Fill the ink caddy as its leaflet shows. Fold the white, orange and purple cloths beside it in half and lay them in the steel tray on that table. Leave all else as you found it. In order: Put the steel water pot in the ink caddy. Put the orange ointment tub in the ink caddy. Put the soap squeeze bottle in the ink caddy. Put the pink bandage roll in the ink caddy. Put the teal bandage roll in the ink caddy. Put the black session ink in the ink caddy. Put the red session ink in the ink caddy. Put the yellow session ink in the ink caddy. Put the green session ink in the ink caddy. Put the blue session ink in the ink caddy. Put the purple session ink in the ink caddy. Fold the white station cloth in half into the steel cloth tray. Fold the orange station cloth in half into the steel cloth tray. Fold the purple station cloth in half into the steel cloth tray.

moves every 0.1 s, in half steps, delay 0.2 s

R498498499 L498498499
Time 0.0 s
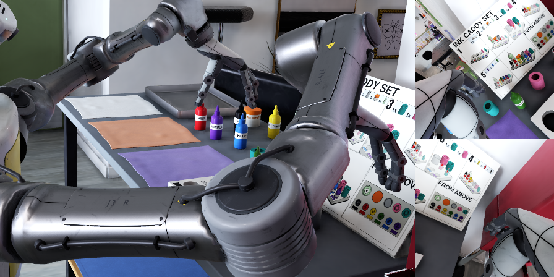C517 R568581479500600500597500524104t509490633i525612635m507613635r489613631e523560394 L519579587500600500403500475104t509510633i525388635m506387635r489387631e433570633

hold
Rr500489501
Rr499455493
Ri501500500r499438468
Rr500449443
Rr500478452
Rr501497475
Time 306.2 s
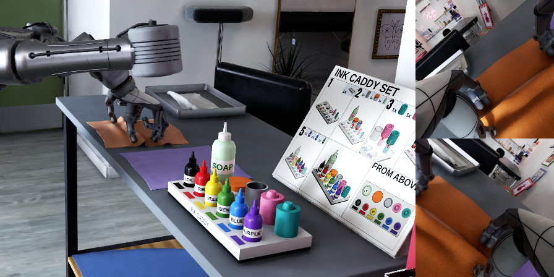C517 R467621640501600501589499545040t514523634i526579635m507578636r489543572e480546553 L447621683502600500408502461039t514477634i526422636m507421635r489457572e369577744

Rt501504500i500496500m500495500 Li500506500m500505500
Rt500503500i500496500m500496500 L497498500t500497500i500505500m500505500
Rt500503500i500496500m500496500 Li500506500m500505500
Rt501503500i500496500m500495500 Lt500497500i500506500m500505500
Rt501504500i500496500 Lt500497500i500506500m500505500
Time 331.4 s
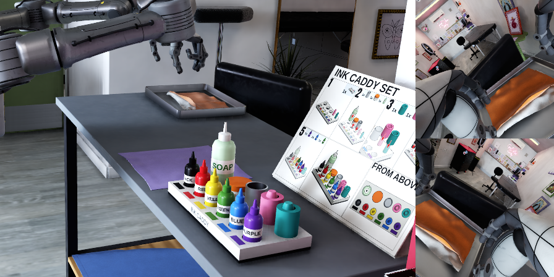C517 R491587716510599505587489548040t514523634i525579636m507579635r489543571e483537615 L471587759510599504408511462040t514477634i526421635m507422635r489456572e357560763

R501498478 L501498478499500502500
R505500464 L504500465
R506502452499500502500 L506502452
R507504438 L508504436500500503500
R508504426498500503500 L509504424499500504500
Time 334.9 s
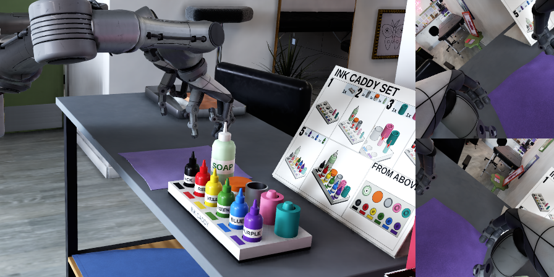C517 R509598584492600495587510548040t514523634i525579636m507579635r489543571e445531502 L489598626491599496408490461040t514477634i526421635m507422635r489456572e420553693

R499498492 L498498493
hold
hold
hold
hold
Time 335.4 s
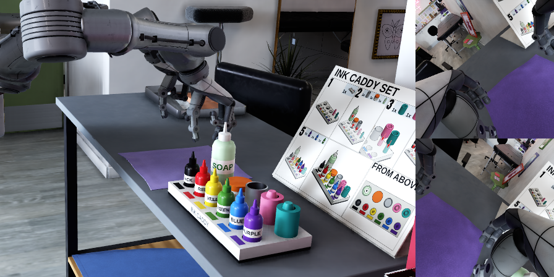C517 R509598581491599495587510548040t514523634i525579636m507579635r489543571e443531501 L489598623490599496408490461040t514477634i526421635m507422635r489456572e421553691

hold
R496498505 L498500503
L496500505
hold
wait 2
R496506499 L496506499499500502500
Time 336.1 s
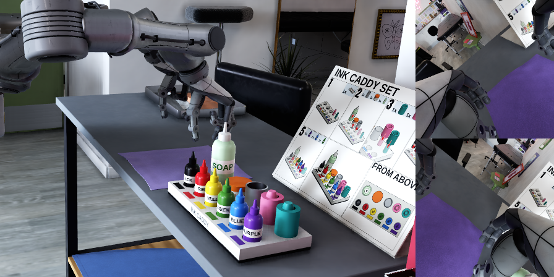C517 R509598582491599495587510548040t514523634i525579636m507579635r489543571e443531501 L489598624491599496408490461040t514477634i526421635m507422635r489456572e421553691

R496516499499500502500 L496516499
R496524499498500503500 L496526499498500503500
R496530499498500503500 L496530499e501512498
R494534498498500503500 L494532498499500504500e501502496
R494534498498500503500 L494532498499500504500e500492497
R494532498498500503500 L494532498498500503500e501496496
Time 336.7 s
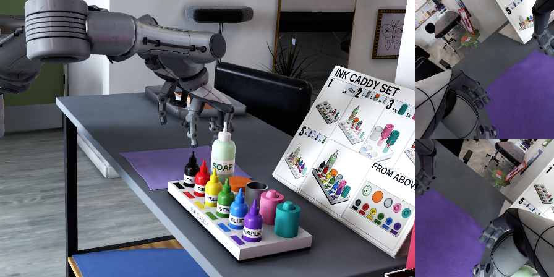C517 R509604581489599494587513548040t514523634i525579636m507579635r489543571e445532502 L488604624488599495409487461040t514477634i526421635m507422635r489456572e421556692

R494532498499500504500 L494534501498500503500
R494534498498500503500 L494534501498500503500
R496532499499500502500 L494532501e502504494
R496532499499500502500 L496532499499500502500e502490491
R496530499 L496530499e502494491
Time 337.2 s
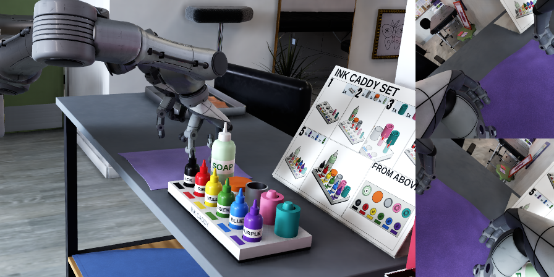C517 R508613581485599492586517547040t514523634i525579636m507579635r489543571e448533503 L487614623485599493409483462040t514477634i526421635m507422635r489456572e421557692

R497524500 L497524500e501500496
R499516502 L497516500e501498496
R497506500
L496502499
hold
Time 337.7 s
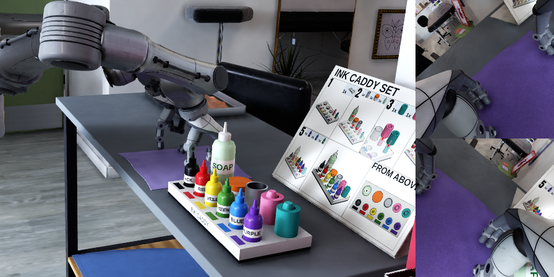C517 R508620581484598492586518547040t514523634i525579636m507579635r489543571e450534504 L487620623484598493409483462040t514477634i526422635m507422635r489456572e421555691

L497502500i499500501
hold
R494500498i501500500 L493502500m500499501
R492500497 L490502497m500499500
R490500497 L490502497
R488500496 L488504496i500501500
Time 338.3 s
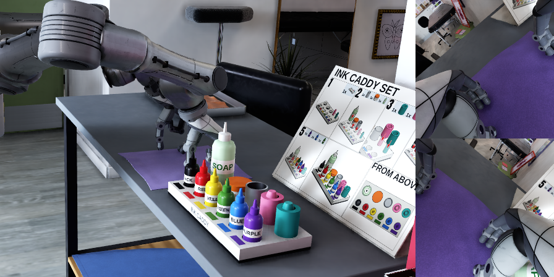C517 R507620580485599492586517547040t514523634i526580636m507579635r489543571e450534504 L487620623485599493409483462041t514477634i525421636m507421636r489456572e421555691

R488500496i500498499 L487504498i500502500
R488500496i500497499 L485504496i500504499
R488500496 L486504495500502503500
R488500496i500498500 L486504495i500507499
R488498496 L486504495i500507499
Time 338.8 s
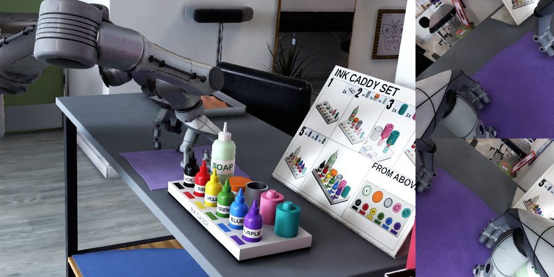C517 R505620580485599492586517547040t514523634i526579635m507579635r489543571e448533503 L485620622485599493409484462042t514478634i526417636m507421635r489456572e421554692

R490498497i499498500 L486504495
R490500497 L486502495i499506500
R490500497 L486502495m500501500
R489500494i500498500 L488502496i499505500
R489500494 L487502498
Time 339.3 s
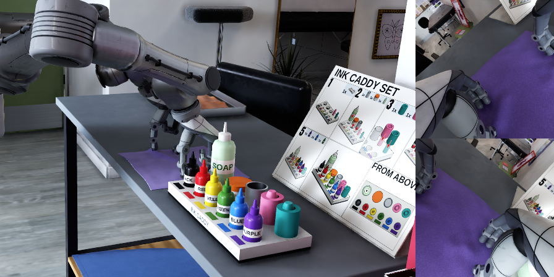C517 R503620579485599492586517547040t514523634i525579635m507579635r489543571e447532503 L483620621485599493409484462041t514478634i526421636m507421635r489456572e421554692

R488500496 L485504496
R490500497i499497500 L488502496i500505499
Ri499496500 L490502497i500504499
hold
R496500499i500496500 Li500501500
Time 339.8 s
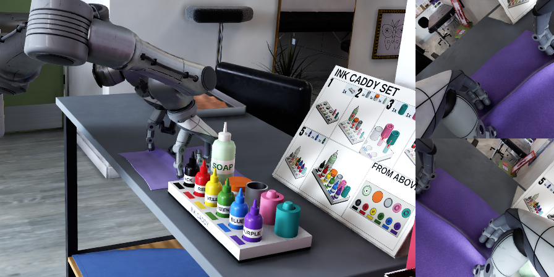C517 R502620578485599492586517547040t514523634i526580635m507579635r489543571e445532502 L482620620485599493409483462039t514478634i525424635m507422635r489456572e421554692

Li500497500
Li500496501
R494500498 L494500498
R492500497 L492502497i500497501m500501501
R490500497 L492502497
R490500497 L490502497i501497500
R491500496 L490504497
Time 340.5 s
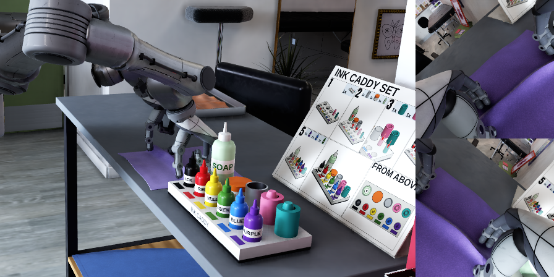C517 R501620577485599492586517547039t514523634i526578636m507579635r489543571e445531502 L481620620485599494409483462040t514478634i525423636m507420635r489456572e421554692

R491500496i500498499 L488504496m499503500
R490500497i500499499
R491500498e500508497 L488504496m499505500
R492500497 L488504496i500501500
R492500497 L488504496m500506499
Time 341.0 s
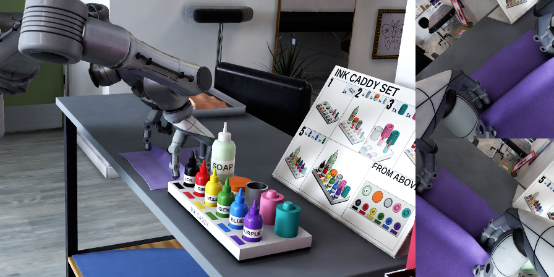C517 R499620577485599492586517547039t514523634i526577635m507579635r489543571e443531501 L480620619485599494409484462042t514478634i526420635m506419636r489456572e421554692

Ri499499500 Li499501500
Lm500502500
R496500499 Li499504500m500498500
hold
Ri500497500 Li500505500m500498500
R500492500 L497496500
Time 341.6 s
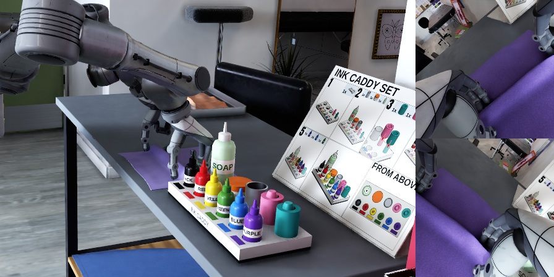C517 R499620576485599492586517547040t514523634i525579635m507579635r489543571e442531500 L479620619485599493409484462041t514478634i526418636m506424635r489456572e421554692

R502486501 L499488502i500506499
R511480508i500499500 L510482507i500503499
R519482512i500501500 L520482513i500499500e500488497
R526488515i500502500 L528488516i500497500
R530494517 L531494516
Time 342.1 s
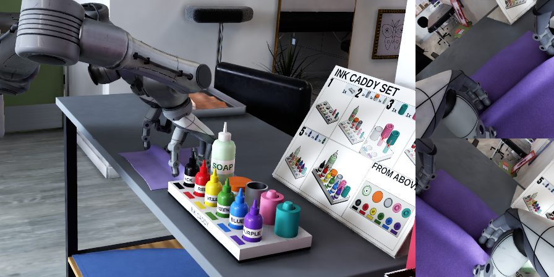C517 R500617577485598492586517547039t514523634i525577635m507579635r489543571e443532501 L480618620484598493409483462039t514478634i526424635m506422635r489456572e421553692

R532498517 L531498516i500499500
R531498519 L532498517
R530498517 L530498517
R530498517 L531498516
R531498516 L531498516e502488484
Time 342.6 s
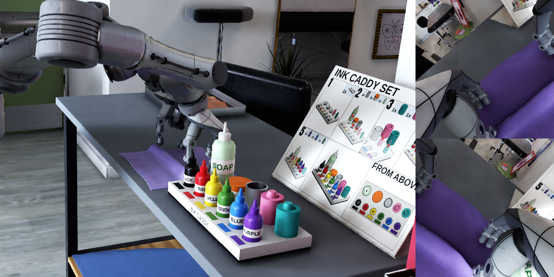C517 R509617581484598492586518547040t514523634i525579635m507579635r489543571e451534505 L489617624483598493409482462040t514478634i526421635m506422635r489456572e421553691

R531498516 L531500516e500478483
R523506512 L525506514e502480481
R516514509 L517514510e502494484
R507516508 L508516506e501498488
R502510504 L502512501e501496488
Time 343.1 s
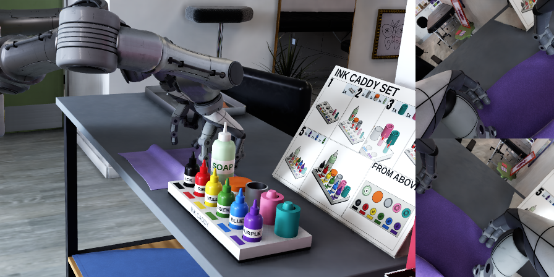C517 R516617585484598491586518547040t514523634i525579635m507579635r489543571e456536508 L497618627483598493409482462040t514478634i526421635m506422635r489456572e421550688

R499504502 Le500498493
hold
Lm501499500
Li500499501
R498500499 L497502500i500498501
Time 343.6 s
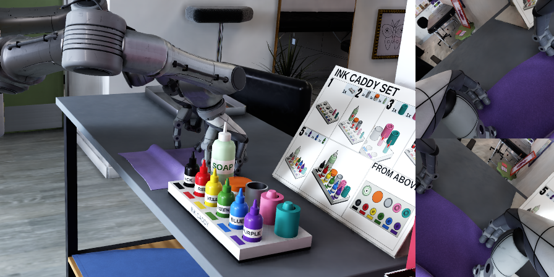C517 R517620586485598492586517547040t514523634i525578635m507579635r489543571e458537509 L498620628484599493409483462039t514478634i525423635m507422635r489456572e421549687

R502500501 L500502503m500499501
R505500504i500501501 L504504505
R506500505 L505504506i501496501
R509500504 L505502506
R509500504i501504501 L508502506i501493501
R509500504i501505501 L508502506i501492501m500497500
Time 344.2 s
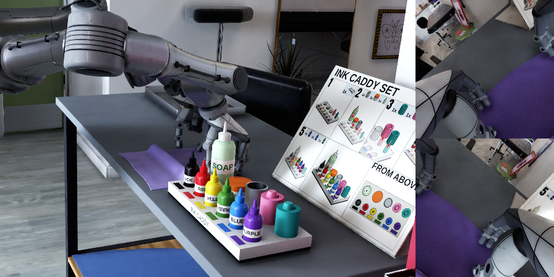C517 R519620586485598492586517547038t514523634i525575635m507578635r489543571e459538510 L499620629484599493409483462037t514478634i525425635m507423635r489456572e421549686

R508500506i501506501m500501501 L508502506m500496500
R510500507i501507501 L508502506i501491501
R510500507i501508501 L508502506i501491501m500497501
R508500506i501508501 L507502508i501490501
R508500506i501509501 L507502508
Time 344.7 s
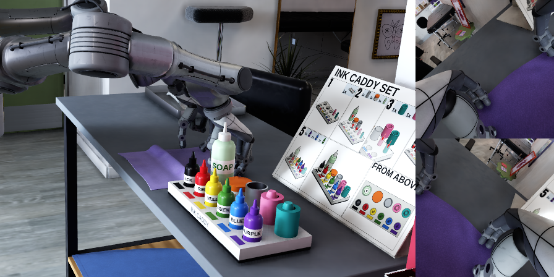C517 R521620587485598492586517547037t514523634i526575635m507577635r489543571e461539511 L502620630484599493409483462039t514477634i526424635m507421635r489456572e421550685

R511500506m499502500 L508504506i501491501m499498501
R511500506i500509500m499503500 L508504506i500491501
R508500506 L508504506
R508500506 L508504506m500498501
R508500506 L508504506i501490501
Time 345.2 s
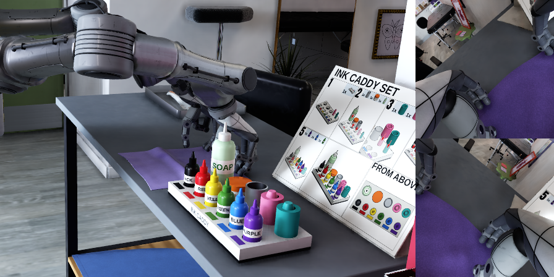C517 R524620589485598492586517547040t514523634i525579635m506579635r489543571e463539513 L504620631484599493409483462039t514477634i525423635m506421635r489456572e422551685

Ri501506501m501501501
Rm501500501
Ri501505502 Li501489501
Lm501497501
R499500502 L498502503
R497494500 L498496503i502489501
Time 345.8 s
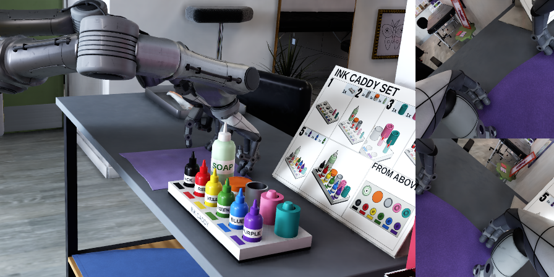C517 R525620589485599492586517547040t514523634i525580636m507579636r489543571e464540513 L505620631484599493409483462039t514477634i525422635m506422635r489456572e422551684

R494486498i501505500m500500499 L494488501
R485484494 L484486495e500484497
R473486490i500497499 L471486488i500499500m500501499e497472498
R465490486i499495499 L464490485i499507500m500502499e497478500
R464494485 L464494485i499509499e499488502
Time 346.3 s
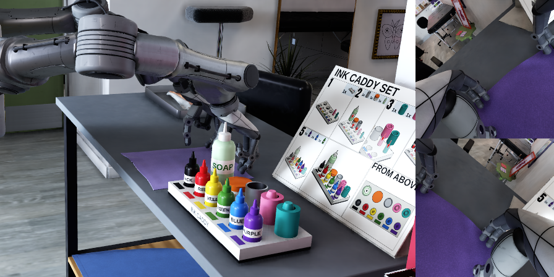C517 R524618588485598492586518547043t514523634i526584636m507579635r489543571e462539512 L504618631484599493409483462046t514477634i527412636m507419636r489456572e421549685

R466498485 L467498487e499490502
R468500486i500499500 L468502486e500496500
R470504487 L468504486i500501500
R472510487 L471508488
R482512491 L480512493
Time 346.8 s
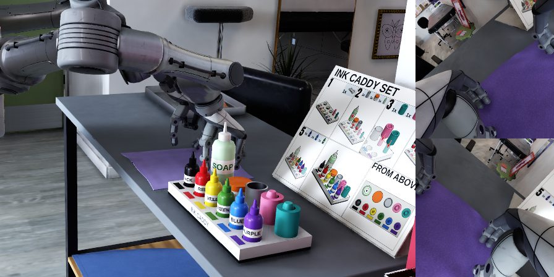C517 R515617584485599492586517547040t514523634i525579635m507579635r489543571e456536508 L495618627484599493409483462041t514478634i526421635m507421635r489456572e420544687

R490510497 L490512497
hold
R497500500
Lm499500500
Li499500500
hold
R494500498 L493502500
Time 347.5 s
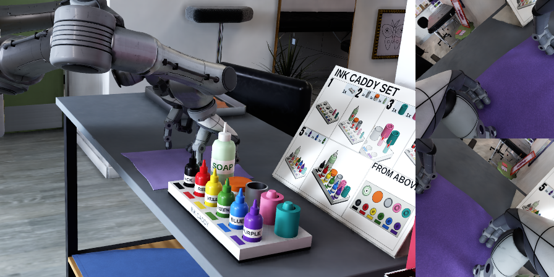C517 R512620583485599492586517547040t514523634i525579635m507579635r489543571e454536506 L492620625485599493409483462040t514477634i526421635m507421635r489456572e420545687

R490500497 L490502497
R488500496 L487502498
R488502496 L487504498i500503500
R488502496i500497500 L488504496
R488502496 L486504495i500506500
R488502496i500495500 L485504494
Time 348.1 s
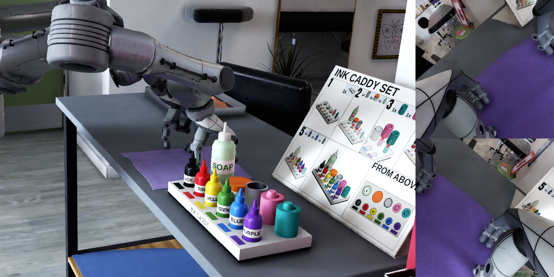C517 R511620582485599492587517547042t514523634i526582635m507579635r489543571e452535506 L491620625485599493409484462042t514477634i526417636m506421635r489456572e420544688

R486502495i500494500 L485504494i499508500
R486502495i500494500 L486504495
R488502496i500494499 L486504495i499508499
R488502496 L486504495
R488502496 L486504495i500506499
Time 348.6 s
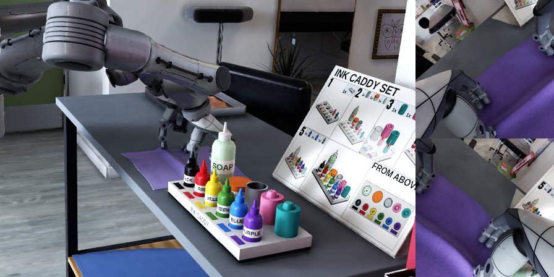C517 R509620581485599492587517547040t514523634i526579636m507579635r489543571e451534505 L489620624485599493409484462041t514477634i526420636m506421635r489456572e420544688

R488500496m500499500 L486504495
R488500496 L486502495m501501500
R488500496 L486502495i500499500
R488500496i499500500 L486502495i500496500
R488500496i500502500 L486502495i500495500
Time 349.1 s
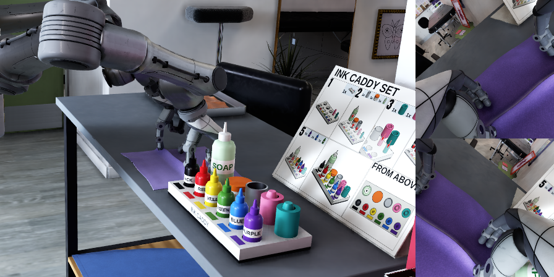C517 R507620580485599492586517547039t514523634i526576635m507579635r489543571e450534504 L487620623485599494409484462038t514477634i525427635m507420635r489456572e420544688

R488500496i500503500m500499501 L486502495m500503501
R488500496 L488502496
R491500496i500502500 L488502496
R492500497i500501500m499497500 L491504496m499504500
L492504497
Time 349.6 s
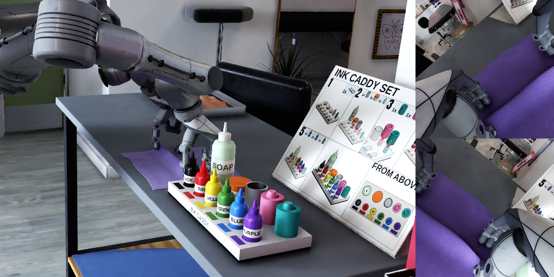C517 R505620579485599492586517547040t514523634i526578635m507580636r489543571e448533503 L485620622485599494409484462041t514477634i525421635m507420636r489456572e420543689

hold
Rm500497500
Lm500504499
R494500498 L492504497
L490502497
R492500497m500498499 L488502496m500501500
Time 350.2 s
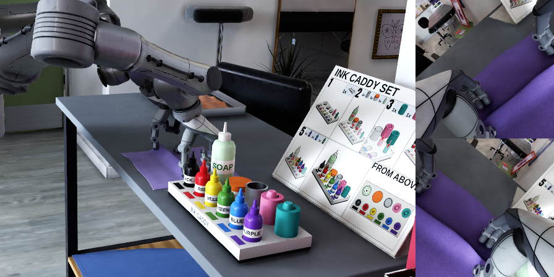C517 R505620579485599492586517548040t514523634i526579635m507579636r489543571e447533503 L484620622485599494409483462040t514477634i525421635m507422635r489456572e420543689

R491500498 L489502494m500498500
R491500498 L489504494i500504500
R491500498i500498500m500501500 L491504496i500505500m500498500e500498493
Li500506500
Ri500497500 L492504497i500507500
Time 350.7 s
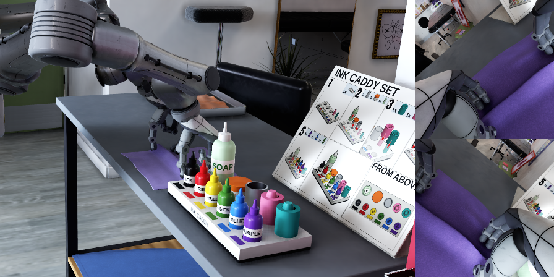C517 R503620579485599492586517547040t514523634i526581635m506577635r489543571e447532503 L483620621485599494409484462041t514477634i526418635m507422635r489456572e420543689

Ri500496500 Li500507500
hold
Ri500496500 Li499507499
R497498500501500498500i500496500 L494502498500500500500
R496496499502500497500 L494498498501500498500
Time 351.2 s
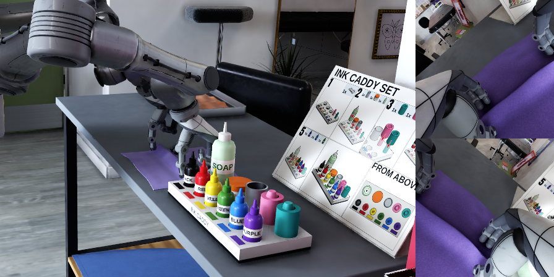C517 R503620578485599492586517547040t514523634i526580635m507578635r489543571e446532502 L483620621485599493409484462041t514477634i526420636m507422635r489456572e420542688

R496494499502500494500 L496494499504500495500
R496492499504500491500i500501500 L497494500504500491500i500499500
R496496499506500489500i500502500 L499498502504500488500i500496500
R496498499507502488500i500502500 L500500500505500486500
R497502500506502485500 L500502500505500486500i500497500
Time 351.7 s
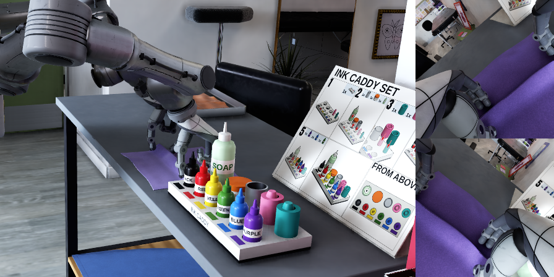C517 R503619578490599495587511548038t514523634i526577635m507578635r489543571e443531501 L483619621490599496408489461038t514477634i525425635m507422635r489456572e419541688

R496504499507500488500i500501500 L500502500504500488500
R496504499506500489500 L499504502504500491500
R496502499503500492500 L497504500503502492500
R497500500 L498502499502500494500
R497500500501500498500
